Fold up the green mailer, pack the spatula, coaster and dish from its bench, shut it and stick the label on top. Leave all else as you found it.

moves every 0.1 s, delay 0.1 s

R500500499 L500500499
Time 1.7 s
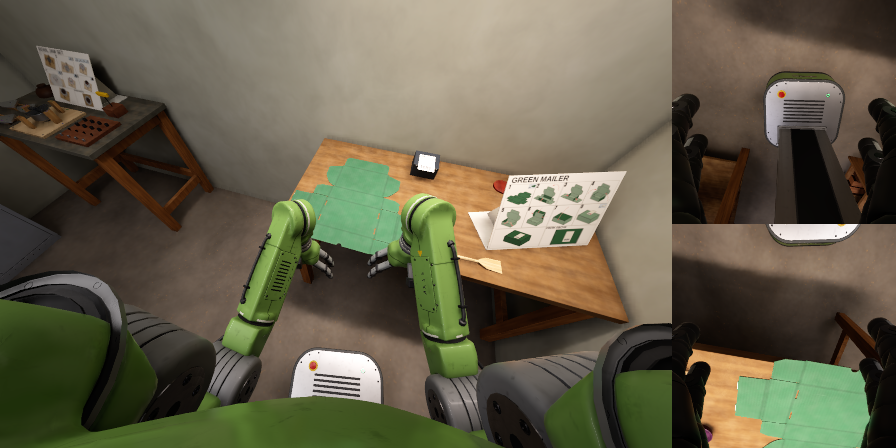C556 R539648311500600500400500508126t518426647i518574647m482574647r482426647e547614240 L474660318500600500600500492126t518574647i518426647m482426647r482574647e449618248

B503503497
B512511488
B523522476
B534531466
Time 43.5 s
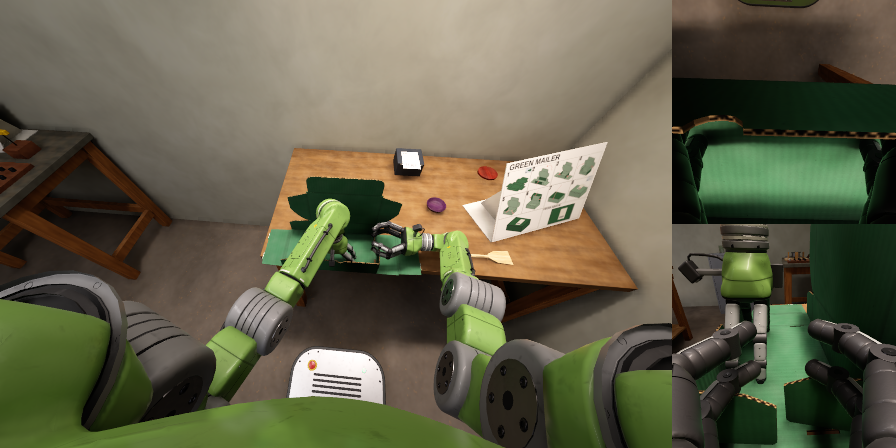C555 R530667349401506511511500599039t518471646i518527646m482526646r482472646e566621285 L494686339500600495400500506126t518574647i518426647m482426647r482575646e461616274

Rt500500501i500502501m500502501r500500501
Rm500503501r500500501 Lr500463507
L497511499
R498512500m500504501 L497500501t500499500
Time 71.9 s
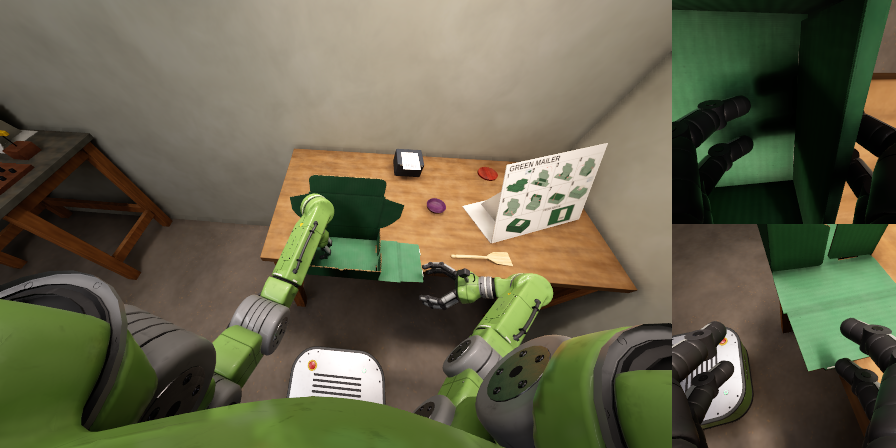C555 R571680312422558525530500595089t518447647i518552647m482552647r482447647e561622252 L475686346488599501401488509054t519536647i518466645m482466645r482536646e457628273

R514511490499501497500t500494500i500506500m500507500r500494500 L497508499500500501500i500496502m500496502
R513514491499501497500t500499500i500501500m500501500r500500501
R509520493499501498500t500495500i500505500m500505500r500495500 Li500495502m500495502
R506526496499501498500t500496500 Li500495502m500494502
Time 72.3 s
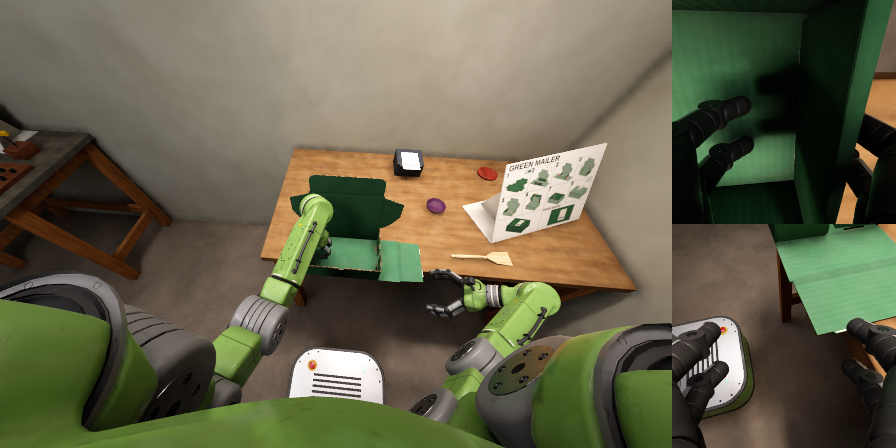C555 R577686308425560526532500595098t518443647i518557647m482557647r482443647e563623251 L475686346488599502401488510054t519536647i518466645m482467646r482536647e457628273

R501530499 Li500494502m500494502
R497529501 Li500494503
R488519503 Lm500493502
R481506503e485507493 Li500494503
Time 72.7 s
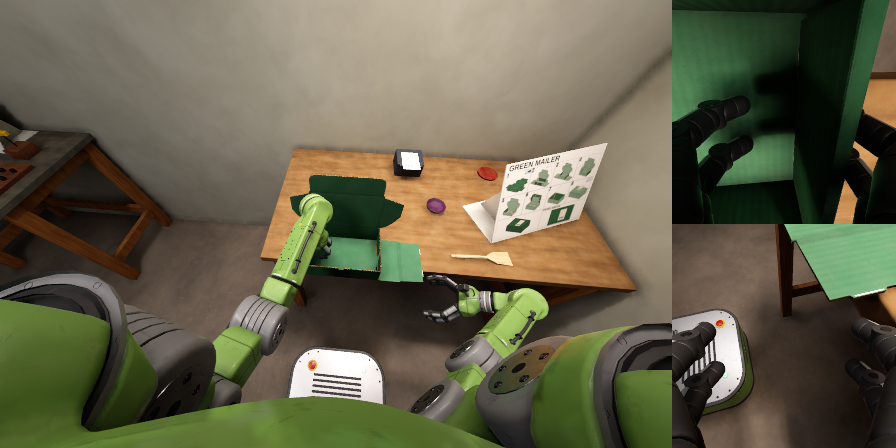C555 R577697308425561526532500595105t518439647i518560647m482560647r482440647e565628253 L475686346489599502401488510054t519536647i518466646m482466646r482536647e457628273

R479496503e482503491 Li500493502
R480490502e484501491 Lm500492502
R484485502 Li500492502m500492502
R488482503501499500500t500502500i500498500m500498500r500502500 Lm500492502
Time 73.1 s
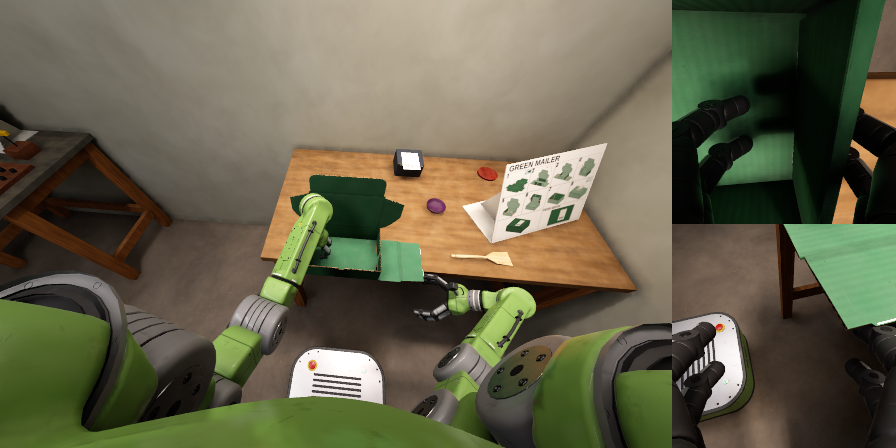C555 R569696309426562526533500595106t518439647i518561647m482561647r482440647e559630250 L475686347489599502401488510055t519536647i518465646m482465646r482536647e457628273

R492480505504494498500t500505500i500494501m500494501r500506501
R495480508508490496500t500510501i500486502m500487502r500513502 L499510498i500492502m500492502
R498481509511487495500t500519501i500474501m500474501r500526501 Lm500491502
R499483510512486495500t500519500i500473499m500473499r500527499
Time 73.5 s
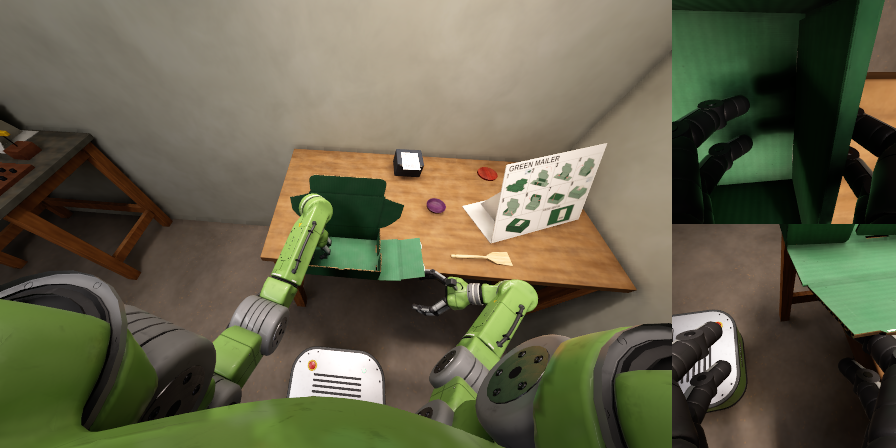C555 R567689310426563524526493596096t518444647i518556647m482555648r482445648e556628248 L475686347489599502401488510055t519536647i518465646m482465647r482536647e457628273

R499485511512486495500t500522497i500468495m500469495r500531495 Li500491502m500491501
R497487511512486495500t500490499i500516499m500515499r500485499 Lm500490501
R496488512512486496500i500528499m500523500
R496489513512486496500t500501500i500515500m500507500r500493500
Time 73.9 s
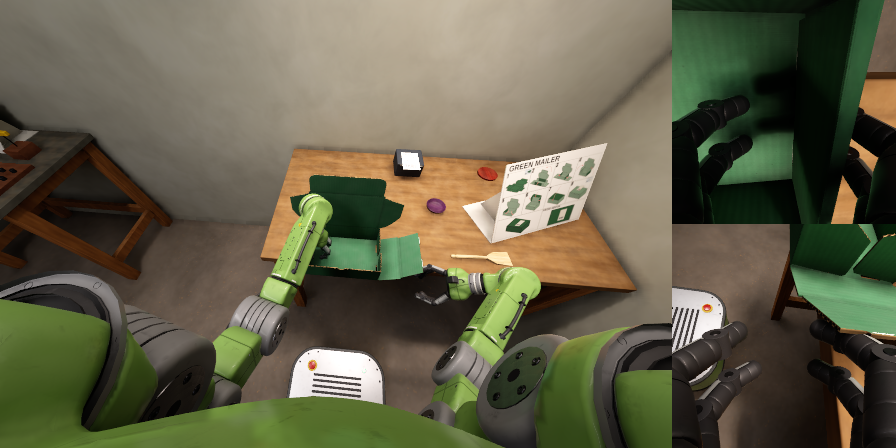C555 R566682314426565520503474596061t518458647i518536647m482535647r482465647e557626250 L475686347489599502401489510055t519536647i518465647m482465647r482536647e457628273

R496490513513487496500t500507500i500505498m500498499r500502499 Li500491502m500490501
R496491513513487496500t500498499i500508498m500503499r500497499
R496491513513486496500t500491500m500509500 Li500490502m500489501
R495491514512486496500t500498500i500504500m500503500r500497500
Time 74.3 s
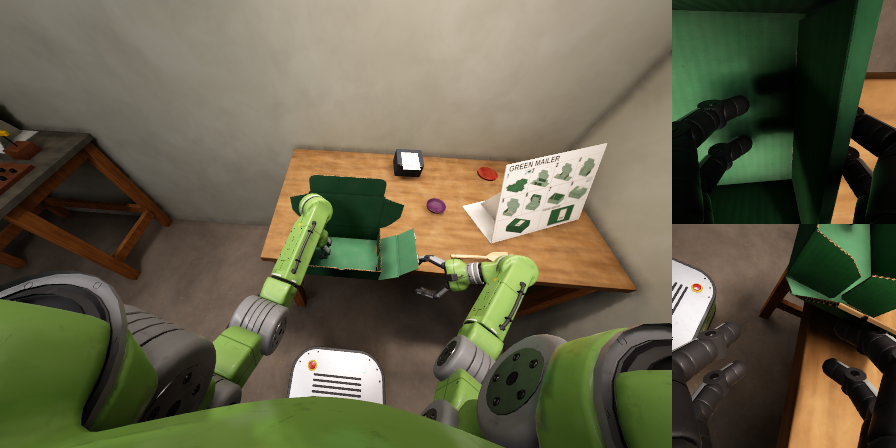C555 R565678319426565518486459590073t518459647i518548646m482541647r482459647e558626252 L475686347489599502401489510055t519536647i518465647m482465647r482536647e457628273

R494492514513487496500t500499500i500503500m500502500r500498500
R494492515513487496500t500502500i500498501m500499500r500501500
R492492516513487497500t500502500i500496501m500497500r500503500
R491491518512486498500t500507500i500489501m500490500r500510500 Lm500489501
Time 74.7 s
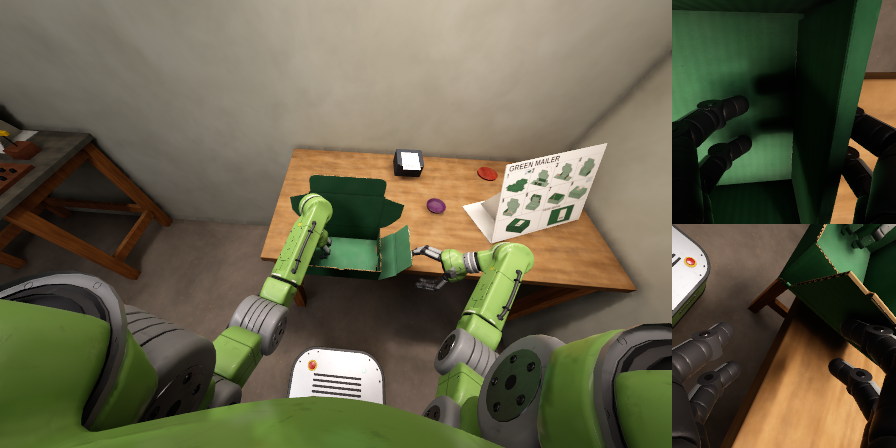C555 R562674325427566515464443574081t518454647i518551646m482546647r482454647e560626256 L475686347489599502401489510056t519536647i518465647m482465647r482536647e457628273

R490492518512486499500t500514499i500479499m500479498r500521498 Li500490502
R489493519512486499500t500517497i500477497m500477496r500523496
R488493519512486499500t500497500i500502500m500505500r500495500
R488493520513486499500t500495501i500507501m500509501r500491501 Lm500488501
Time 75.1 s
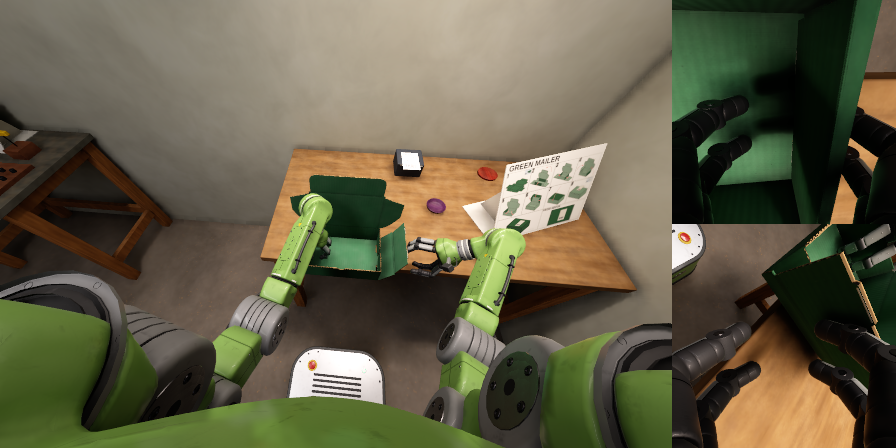C555 R558671332425565512450433555043t518469645i518529645m482526644r482474644e561626261 L475686346489599502401488510056t519536647i518464647m482465647r482536647e457628273

R487493519513486499500t500492502i500514502m500513502r500487502 Li500489502
R486493519513487500500t500500501i500507501m500503501r500497501
R483493518513487501500t500501500 L500510498
R480494516514488502500t500503500i500499500m500497500r500503500 Li500489501
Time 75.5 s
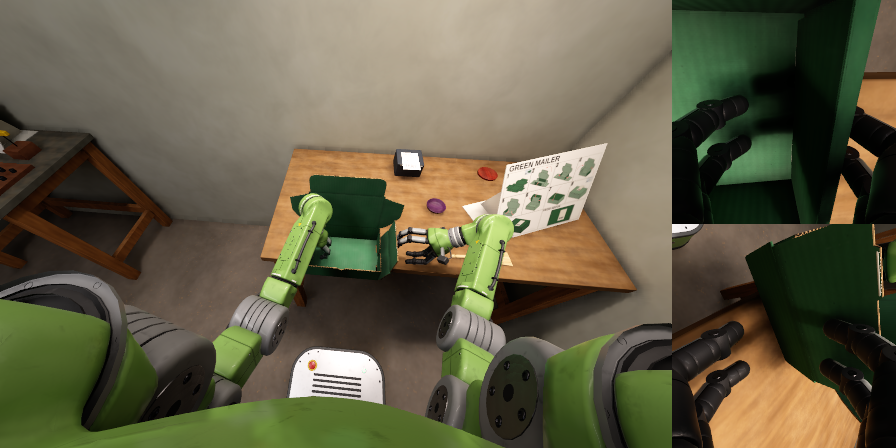C555 R553668339424564509442426533061t518461647i518539647m482538647r482462647e563626267 L475686346489599502401488510056t519536647i518464647m482464647r482536647e457628273

R476496514514489504500t500503499i500496499m500495499r500505499
R474498512513491505500t500509499i500486498m500487498r500513498
R475502508508494503500t500516497i500477495m500477495r500523495
R477505505t500516497i500478495m500478495r500522495
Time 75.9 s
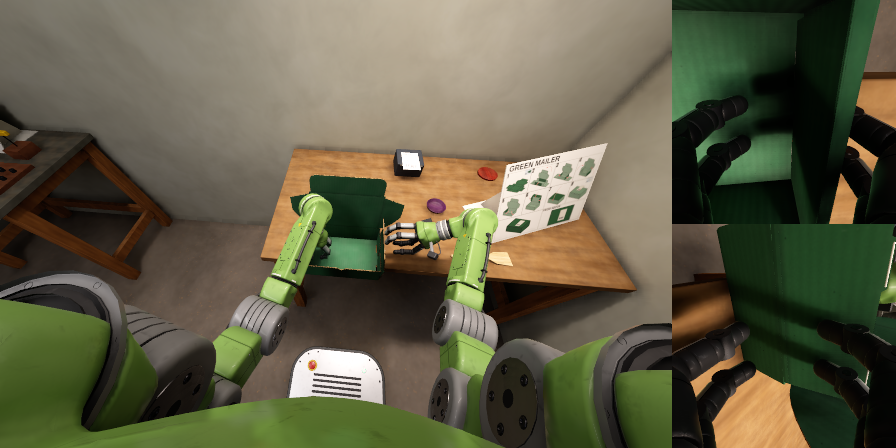C555 R543666345419558508443418507046t518468646i518530645m482530646r482470646e562627271 L475686346489599502401488510056t519536647i518464646m482464647r482536647e457628273

R479507503500500496500t500496501i500507502m500507502r500493502 Lm500489501
R481507502499501492500t500492502i500513504m500515504r500487503
R485505501499501486500i500519505m500521505r500486503
R489503501498500482500t500499500i500512503m500514503r500497501 Li500489502
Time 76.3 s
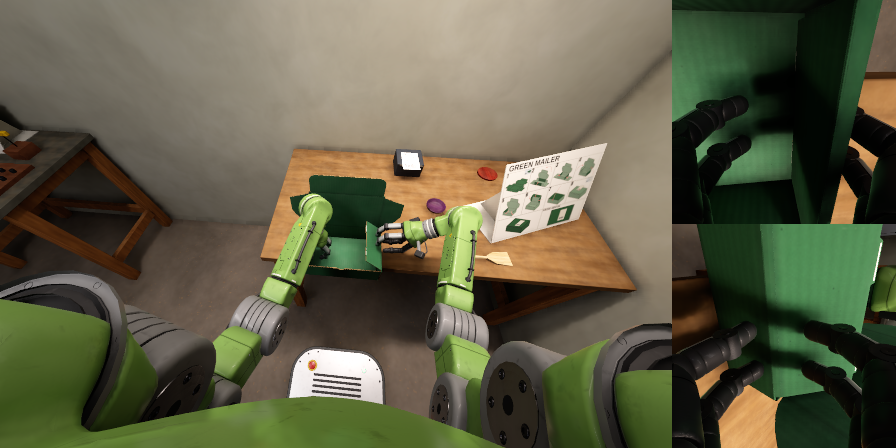C555 R536668346422562507439421505035t518472646i518523644m482522645r482474646e558629270 L475686346488599502401488510056t519536647i518464646m482464646r482536647e457628273

R493502501498500480500r500500501 Lm500488501
R495502501498500479500t500502500i500501501m500498500r500502500
R495503500498501479500i500496500m500495499r500502500
R496503501498501479500t500502501i500495500m500494499r500502500
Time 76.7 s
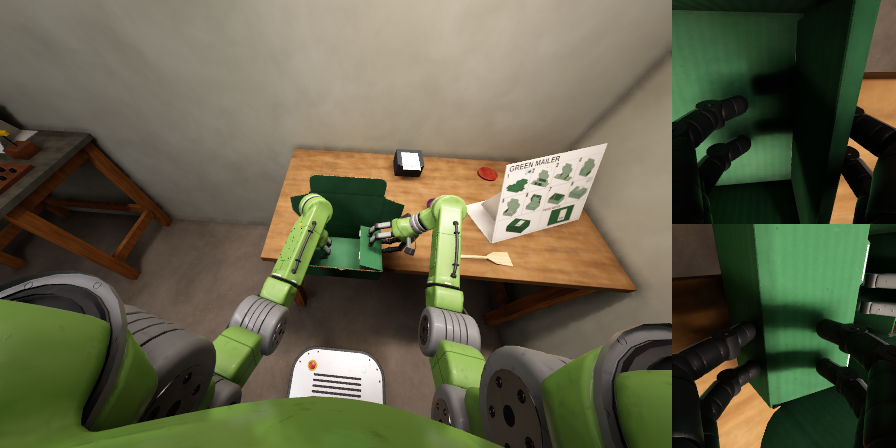C555 R533670346440580506420440507046t518471646i518533647m482535647r482471647e554629268 L475686346489599502401488510056t519536647i518464646m482464646r482536647e457628273

R496505501497500479500i500494499m500494499e489501502
R496506501498500480500t500504500i500493499m500494499r500506499e488502504
R496508501498500480500t500506498i500490498m500491498r500509498e488502504 Le501504499
R497510501498500480500t500507498i500490498m500491498r500510498
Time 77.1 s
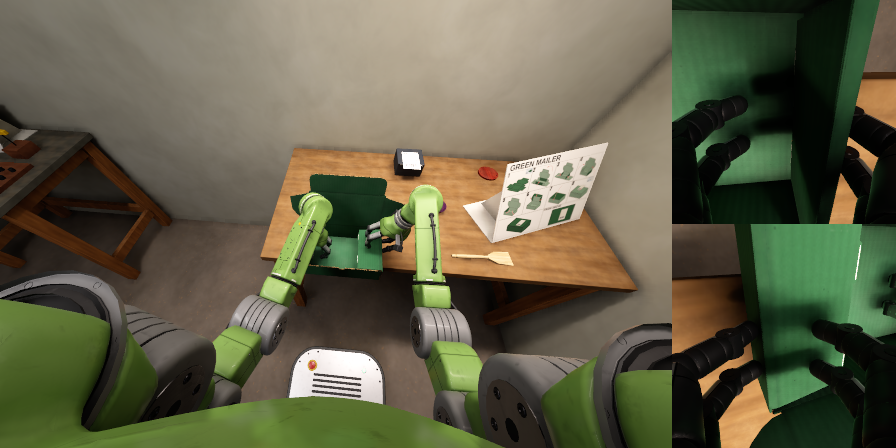C555 R532671346469595503405469509039t518474647i518529646m482528646r482474646e549628269 L475685346489599502401489510056t519536647i518464646m482463646r482536647e457627273

R496515501498500481500t500506498i500491498m500492498r500509498
R496520500498500484500i500495499m500495500r500507499
R496525500498500487500t500503500m500498500 Lm500490501
R497526500499500491500t500504499i500498500m500498500r500507498
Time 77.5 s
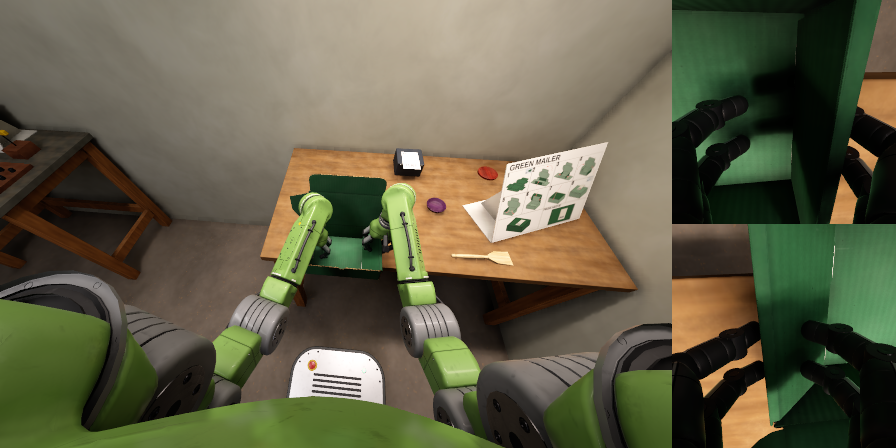C555 R532676347493600501401493509028t518477645i518521645m482521645r482478645e544628271 L475685347488599502401488509056t519536647i518464646m482463646r482536647e457627273

R499519500500500497500t500505499i500497500m500497500r500509498
R501509499500500503500t500507498i500496499m500496499r500510497 Lm500490502
Ri500496499m500495499r500511497 Li500489503
Rt500506498i500495499m500494499r500511497
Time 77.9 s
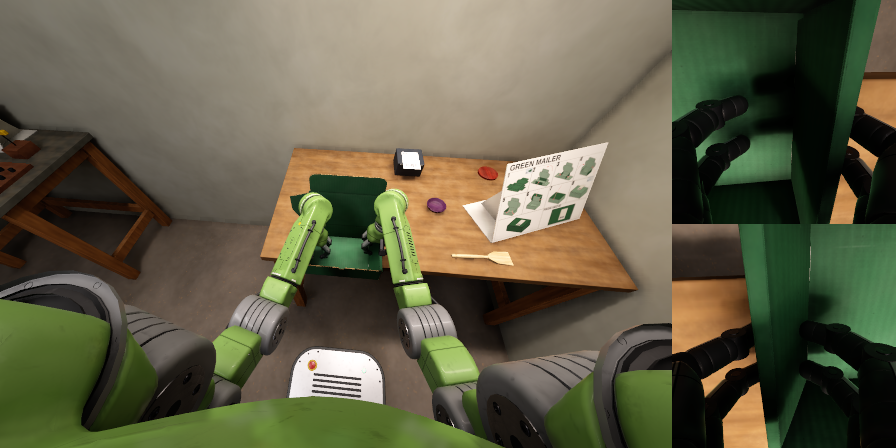C555 R533681347497600501400497510024t518480645i518520645m482520645r482480645e543630271 L475685347489599502401488510056t519536647i518464646m482463646r482536647e457627273

hold
R498503500t500503499i500498499m500497499r500507498 Lm500490501
Rt500501500i500501500m500500499r500505499 Li500488502
R498503500500500502500t500502500i500500501 Lm500491501
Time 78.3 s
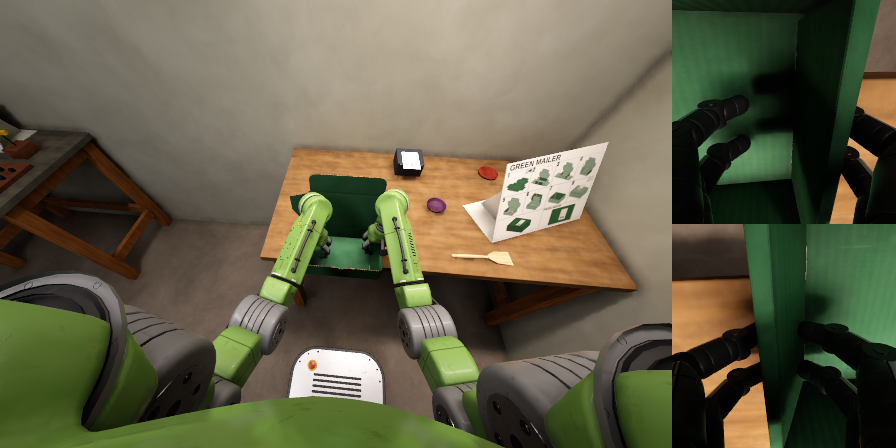C555 R533682347497600501400497509022t518480644i518518644m482518645r482481644e543630271 L475685347489599502401489510056t519536647i518465647m482463647r482536647e457627273

R499502500500500504500t500509498i500491497m500490497r500515496
R501502499500500506500t500511496i500487495m500487495r500518494 Li500488501
R502501499500500507500t500514496i500483494m500483495r500521493
R503501500500500507500t500514495i500482493m500482493r500521492
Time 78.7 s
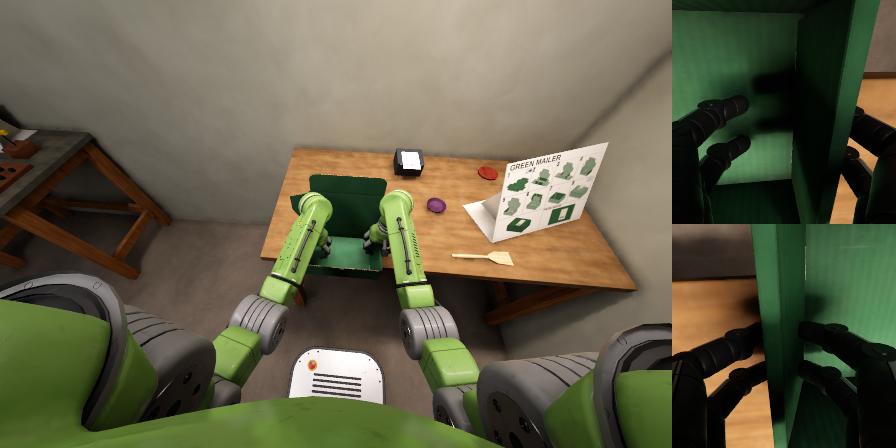C555 R533681346492600502401492510019t518482644i518518644m482518644r482483644e544630270 L475685346489599501401489510056t519536647i518464647m482463647r482536647e457627273

R503500500500500507500i500482493m500481493r500521492
R503500499500500508500t500513495i500480491m500479491r500521491 Li500488501
R503499500501500509500i500478490m500478490r500521491 Lm500492501
R502498500501500511500t500513495i500479490m500478490r500521491
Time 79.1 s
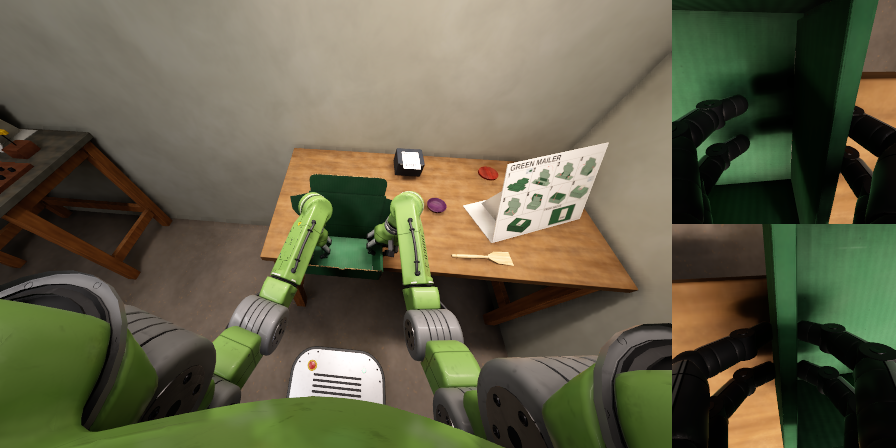C555 R535681346483598502402483510012t518486644i518515644m482515644r482487643e547631269 L475685346489599502401489510056t519536647i518464647m482463647r482536647e457627273

R501498500501500513500t500512495r500520491 Lm500493501
R501497500501499513500t500516493i500482491m500481491r500524488
R501497500502499513500i500480491m500479490r500525488
R500496501502500513500t500516493i500478489m500477489r500526487
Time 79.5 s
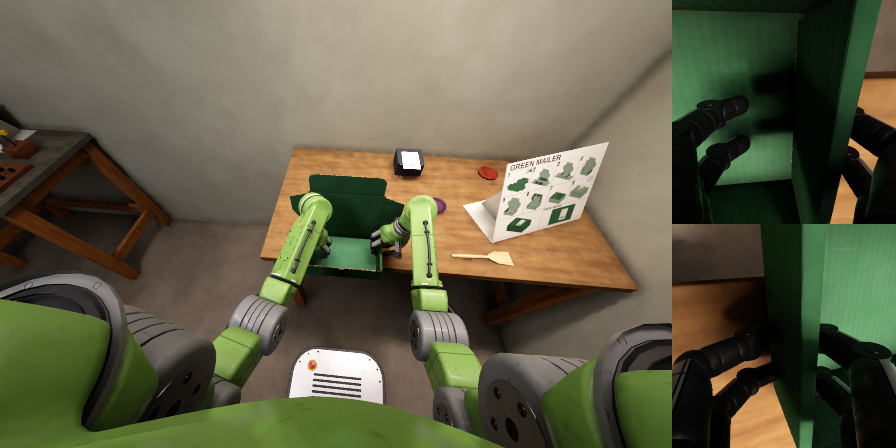C555 R535681346467594503406467509005t518490643i518511643m482511643r482490643e549631268 L475685346489599502401489510056t519536647i518464646m482463646r482536647e457627273

R499497501501500509500t500516492i500475486m500475486r500527486 Lm500493501
Rt500517491i500474484m500473484r500528484 Li500487501
Ri500473484m500472483r500529484
Rt500518491i500471483m500471482r500530483
R498500500500500499500t500518490i500471482m500470481r500531482
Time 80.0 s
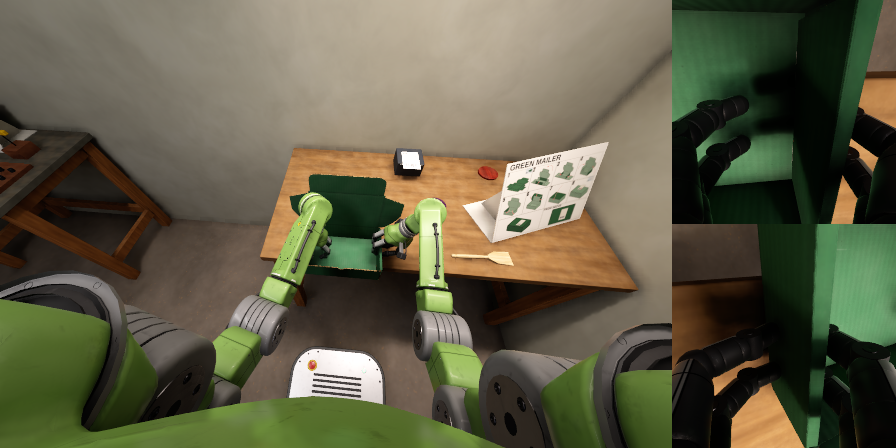C555 R535681346459591504409459509005t518490643i518511644m482511644r482490643e550631267 L475685346489599502401489510056t519536647i518465646m482464646r482536647e457627273

R498503501500500497500
R497504501500500495500 Li500487502
R497507501499500495500i500470481m500469480
R497510501499500495500 Lm500494502
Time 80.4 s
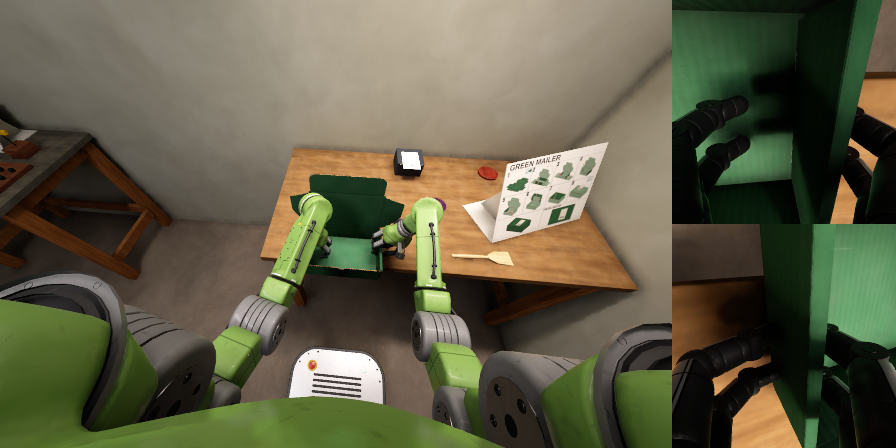C555 R535682346465593504407464509004t518491643i518511644m482511644r482491643e550631268 L475685347489599502401488510056t519536647i518464646m482463646r482536647e457627273

R497512501499500495500 Li500487502
Rt500519489m500470481r500530482
hold
Lm500495501
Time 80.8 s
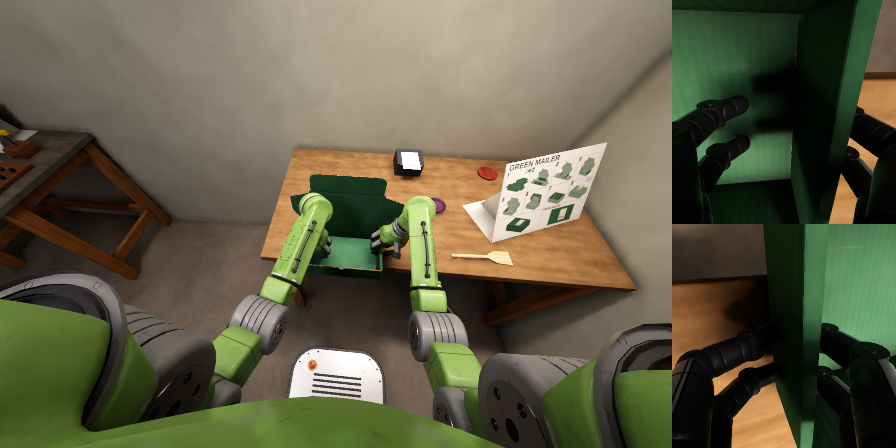C555 R536682347472596504405471509003t518491643i518511644m482511644r482491642e549631269 L475685347488599502401488509056t519536647i518464647m482463647r482536647e458628274

hold
hold
Li500486501m500495501
R497510500498500497500t500514494i500476487m500476487r500524488
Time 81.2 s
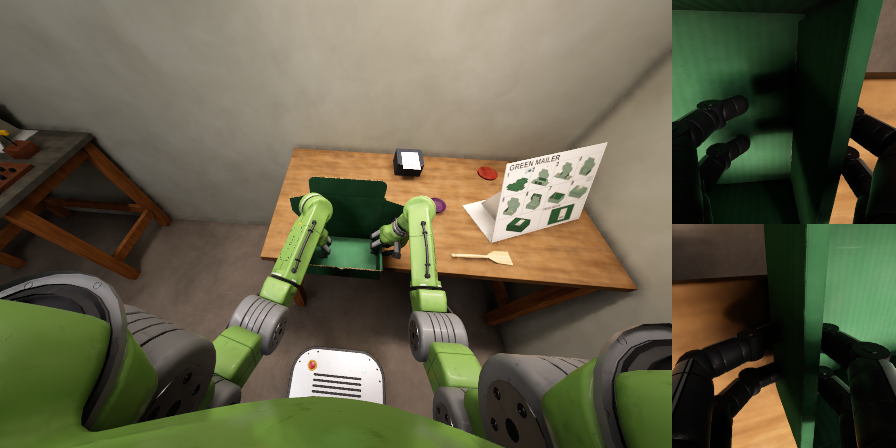C555 R535682347472596504405471509003t518492642i518511644m482511644r482492642e549631269 L475685347488599502401488509056t519536647i518464647m482463647r482536647e457628274

R496507501498500491500t500510496i500480490m500480490r500519491
R495505501497500487500t500508497i500484492m500483492r500516493 L499504499498500501500m500496501
R495503501497500485500t500507497i500486494m500486494r500514494 L498492501498500499500
R496502504498500488500t500507497i500489495m500489495r500513495 L497480502499500497500
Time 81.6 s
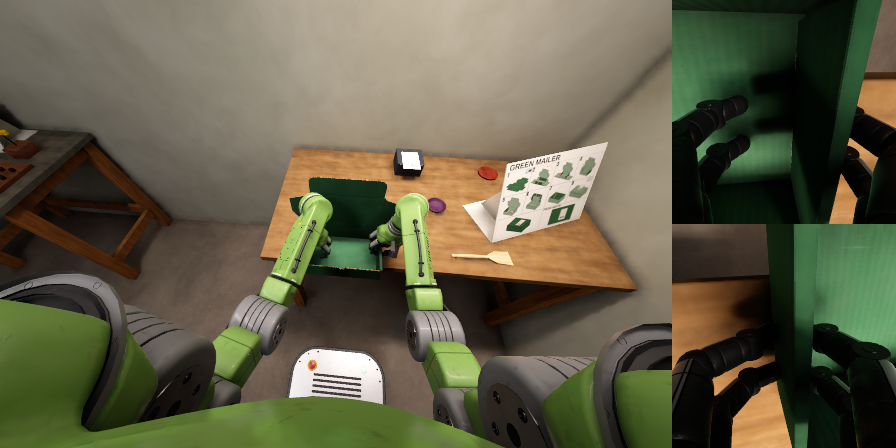C555 R535682347482598503402482509004t518490643i518510643m482511643r482491643e547631269 L475685347489599502401489509058t519536647i518462647m482463647r482536647e457627274

R499502511t500506497i500491496m500491496r500512495 L497470504500500496500i500502500m500501499
R501502515500500498500i500492497m500492497 L496468502500500496500i500510499m500504499
R502502517t500506497i500494497r500511495 L496468502499500495500i500512499
R502502518i500494498r500510496 L497470503499500495500
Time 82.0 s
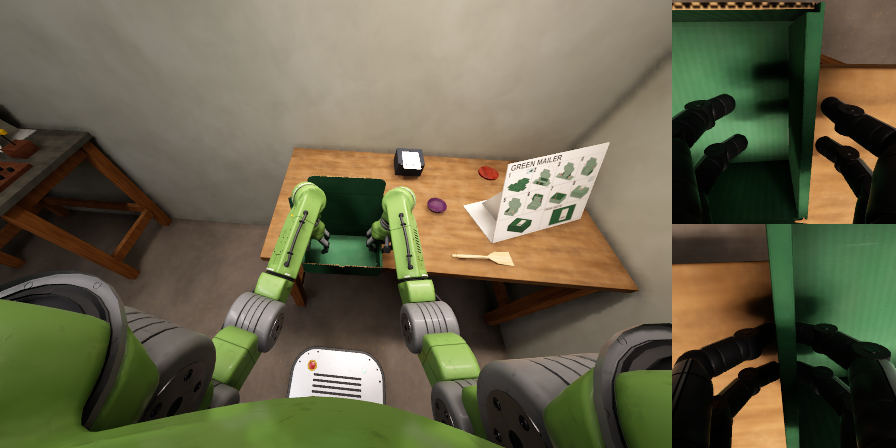C556 R535682349493600501401493509005t518489644i518510643m482511643r482491643e545629273 L474676347493600501401493509066t519536647i518454648m482461647r482536647e456623273

R502502518500500500500m500492497 L497470504499500495500
R502502518t500506498i500494498m500493498 L497476503
R502502518 L498487501
R502502514500500500500t500504498i500496499m500495498r500507497
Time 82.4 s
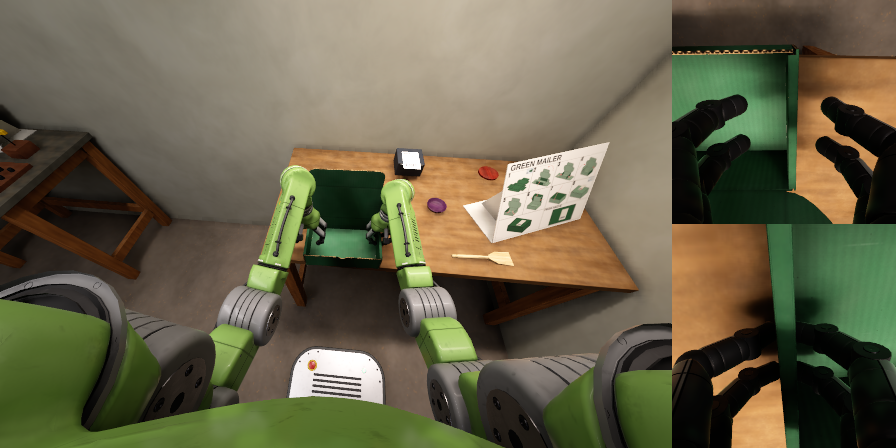C556 R535682357493600501401493509005t518489644i518510643m482512643r482491643e545626280 L473663348501600500400501510057t519536647i518463647m482463647r482536647e455618275

R501502507t500503499i500499500m500496499r500505498
Rt500501500m500498500r500503499
R501501499t500501500i500499500m500499500r500501500
Rt500499500i500500499m500500499r500499500
Rt500498500i500501500m500501500r500498500
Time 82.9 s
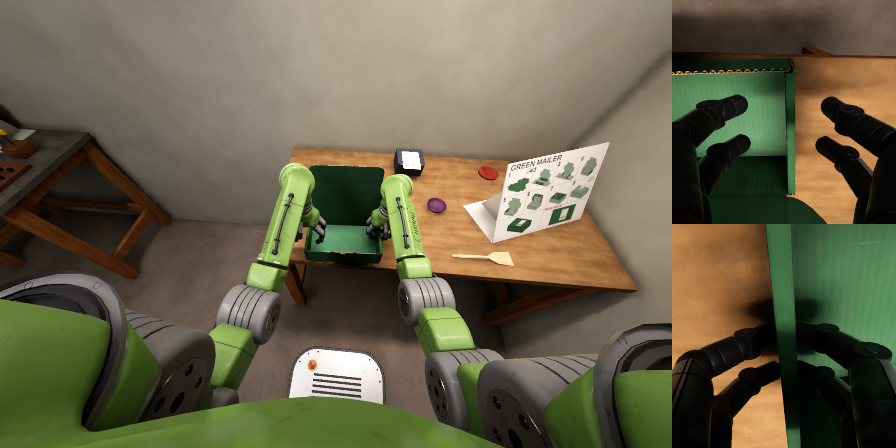C556 R536682361493600501401493509007t518489645i518512644m482513644r482490644e545625283 L473662348500600500400500509057t519536647i518464647m482463647r482536647e455617275

Rt500497500i500502500m500502500r500497500
Rt500497500i500503500m500502500r500497500
Rt500493501i500509501m500508501r500491501
Rt500492501i500509502m500508502r500490502
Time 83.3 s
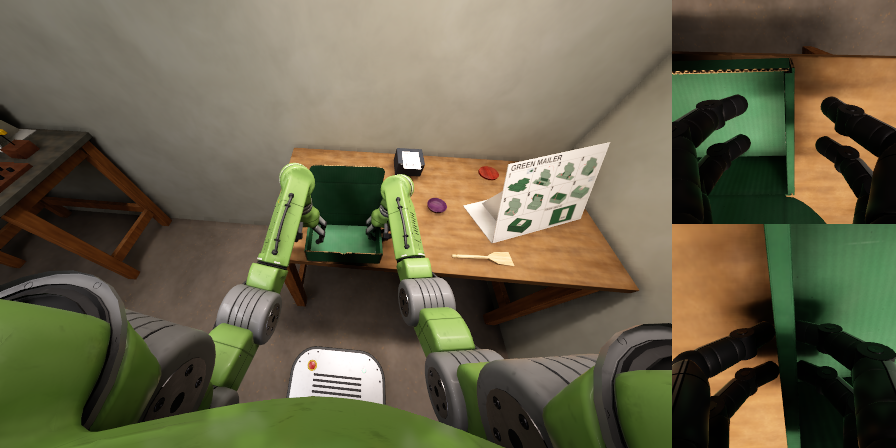C556 R536682361493600501401493509013t518485645i518514644m482515644r482487644e545625283 L473662348500600500400500509057t519536647i518464647m482463647r482536647e455617275

Rt500493501r500491502
R500500499t500496501i500504502
Rt500498501m500502501r500497501
Ri500502501
hold
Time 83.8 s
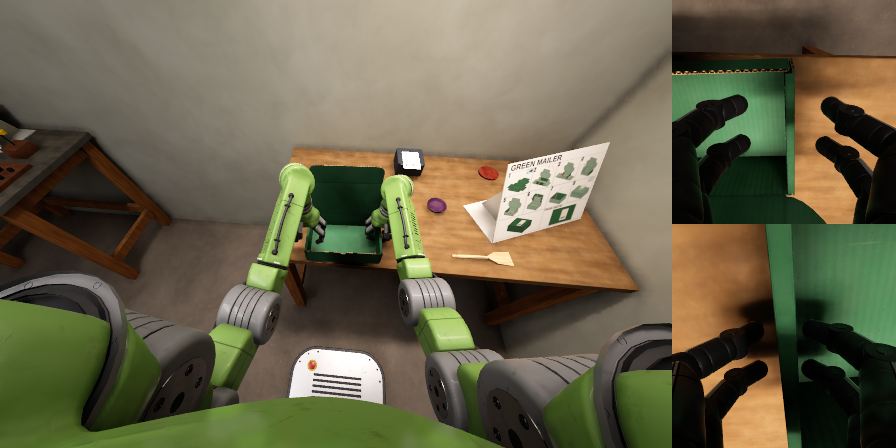C556 R536682361493600501401493509031t518477646i518523646m482523646r482477646e545625283 L473662348500600500400500509057t519536647i518464647m482463647r482536647e455617275

hold
R499482499t500498500i500502500m500502500r500498500 L515501508500499499500t500497500i500503500m500504500r500497500
R499464499t500497500i500503500m500503500r500497500 L530503518500498499500t500494499i500509499m500509499r500491499
R500455499500501501500i500503500m500503500r500497500 L538504523500497500500t500499500i500502500m500502500r500498500
R501458498498502502500t500497500i500503500m500503500r500497500e501484507 L538506522t500495499i500507499m500507499r500493499e511495517
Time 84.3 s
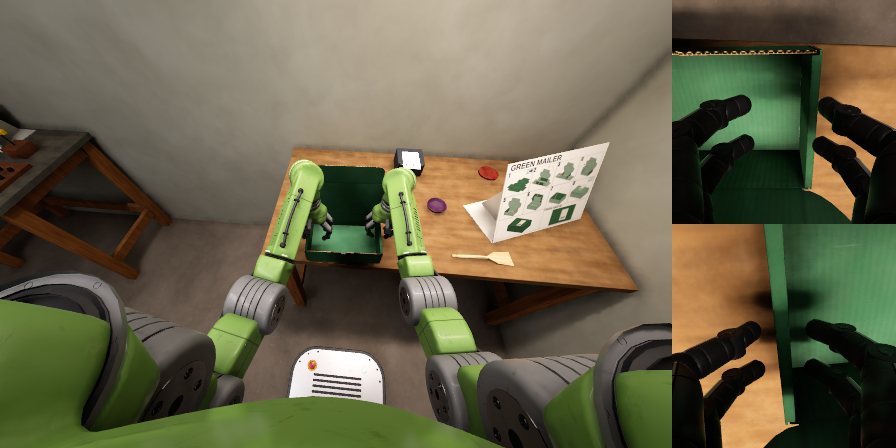C556 R536673361493600501401493509035t518474646i518525647m482525646r482475646e545623284 L480663353501600499400501508048t519532646i518468646m482469646r482531646e458616279

R506468495496508504500 L533515520501498500500t500501500i500498500m500498500r500502500
R510479492494513506500m500502500r500498500 L524525518
R513489488493516507500i500501500 L513535514501499500500
R513492489493517508500t500499500i500501500m500501500 L505539509
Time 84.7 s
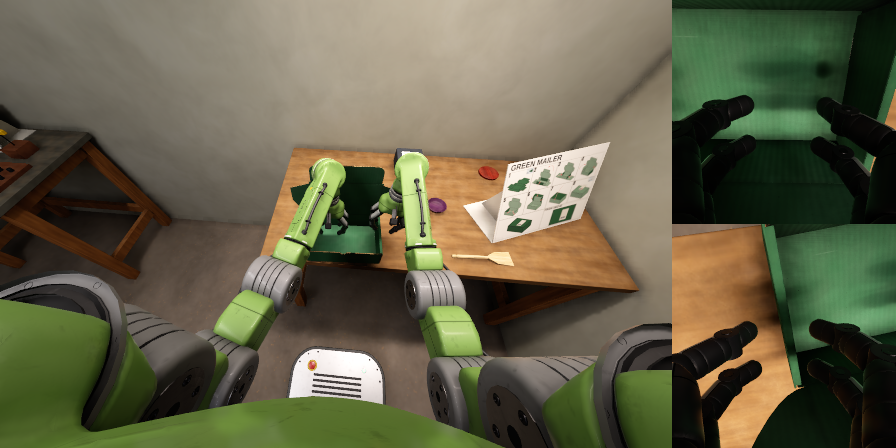C556 R538662358487599497403488522040t518472646i518528647m482528647r482472646e546617284 L492671361500600499400501505048t519532646i518468646m482468646r482531646e464614289

R513494489493517508500r500499500 L500536504
R512493490493517508500t500499500i500501500m500501500r500499500 L499528502
R512494492493517508500i500501500 L499523500
R513495494493517507500t500499500i500502500m500501500r500499500 L499520499
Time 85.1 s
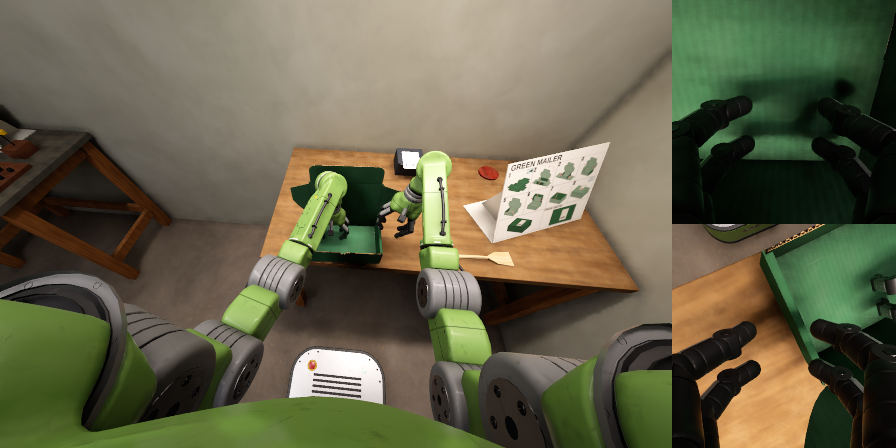C556 R543659354475596492414481547041t518471646i518529647m482529647r482471646e551613283 L493685363500600499400501505050t519533646i518467646m482467646r482532646e465619291

R514496496494516507500i500501500m500501500r500499500 L499512499
R514497498494517508500t500499500i500501500m500502500r500498500 Lr500501501
R514499502493517508500i500501500 Li500499501m500499501
R514499505493517508500t500498500 Lt500500501
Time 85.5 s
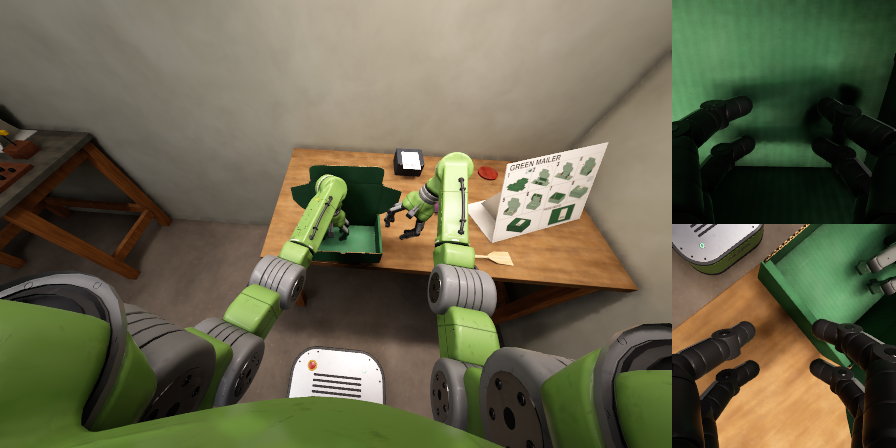C555 R548658354462592492430477568044t518470646i518530647m482530647r482470646e556609284 L493687365501600501400501505049t519533646i518468646m482468646r482532646e465620293

R514500505493516507500t500499500i500501500 Lr500501502
R514499506494516507500t500499500i500502500m500501500r500499500 Lt499500501
R513499507494517507500t500499500 Lm500498501
R514500508494517507500m500501500r500499500 Lr500502502
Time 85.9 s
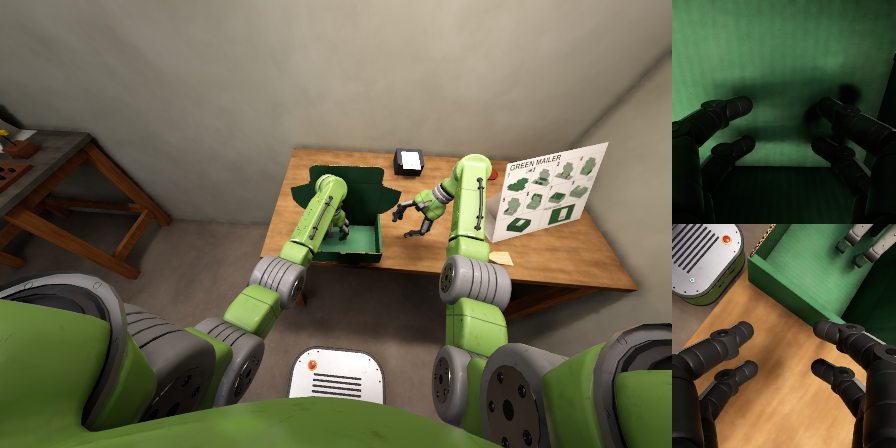C555 R554657356451587493450478584046t518469646i518531647m482531647r482469646e561606287 L493686365500600501400500505049t519533647i518468646m482468646r482532646e465620293

R513501508494517508500m500501500r500499500
R513500509494517508500t500499500i500501500m500501500r500498500 Li500498502
R513500510493517507500m500501500
R512499513493516507500r500499500 Lr500503501
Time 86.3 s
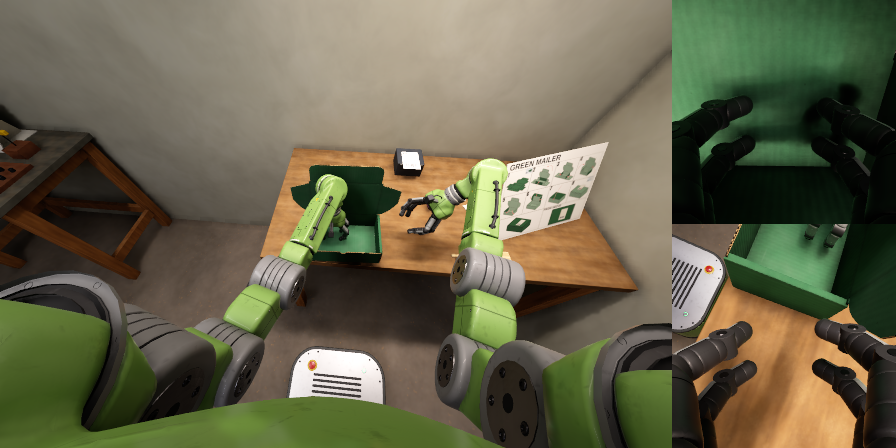C555 R559657360440580498474483595048t518468646i518532647m482532647r482468646e567604289 L493686365500600501400500505049t518533647i518468646m482468647r482532647e465620293

R508499520492516507500 Lm500498501
R504498527491515507500 Li500497501
R496496530491513507500 Lm500498500
R487496529492511506500 Lr500503501
